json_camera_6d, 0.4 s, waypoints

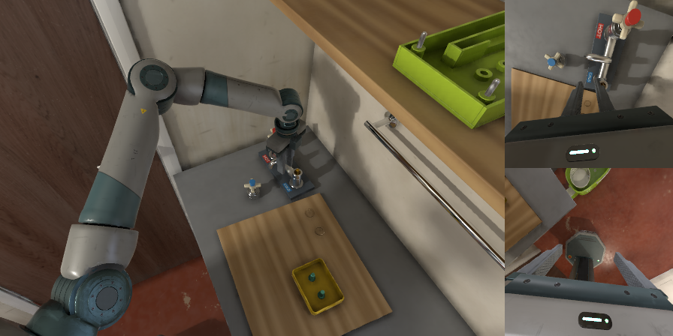R -106 513 406, 4 61 79, -36 75 -55, 128. L 106 -7 1032, 6 60 80, 67 -61 42, 28. Camera 956, -5 -61 -79
{"right": {"position": [-0.106, 0.513, 0.406], "rotation": [0.931, 0.263, -0.254, -0.363, 0.750, -0.553], "gripper": 0.128}, "left": {"position": [0.106, -0.007, 1.032], "rotation": [-0.736, -0.514, 0.440, 0.674, -0.611, 0.415], "gripper": 0.028}}

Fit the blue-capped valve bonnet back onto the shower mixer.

{"right": {"position": [-0.105, 0.513, 0.407], "rotation": [0.930, 0.264, -0.255, -0.364, 0.750, -0.552], "gripper": 0.128}, "left": {"position": [0.019, 0.017, 1.031], "rotation": [-0.737, -0.512, 0.441, 0.674, -0.607, 0.422], "gripper": 0.073}}
